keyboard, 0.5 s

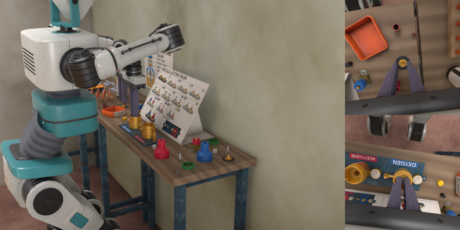R -158 559 1683, 0 100 1, -48 0 88, 7. L -240 590 1986, 0 100 1, -48 0 88, 24. Base. Camera 629, 0 32 95, 100 0 0

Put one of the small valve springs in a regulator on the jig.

R> d1 f1 x2
